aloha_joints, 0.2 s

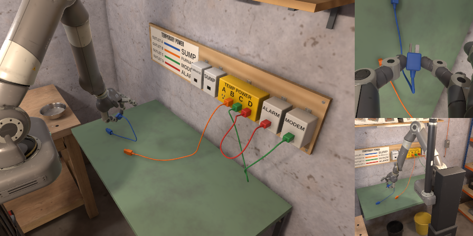R joints -16 34 23 131 50 -19 -29, 474 309 188, 38 26 -89, 85 28 45, 19, tips 0 -23 175, 30 90 178, 0 20 177, -30 90 178. Torso joints 985. Camera 150 -733 887, 44 70 -57, 84 -54 -1
[-0.287, 0.595, 0.396, 2.295, 0.871, -0.326, -0.514, 0.12, 0.000, -0.023, 0.175, 0.030, 0.090, 0.178, 0.000, 0.020, 0.177, -0.030, 0.090, 0.178, 0.985]

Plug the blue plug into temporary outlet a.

[-0.323, 0.566, 0.381, 2.322, 0.996, -0.431, -0.519, 0.03, 0.000, -0.010, 0.171, 0.030, 0.093, 0.177, 0.000, -0.002, 0.168, -0.030, 0.092, 0.177, 0.984]
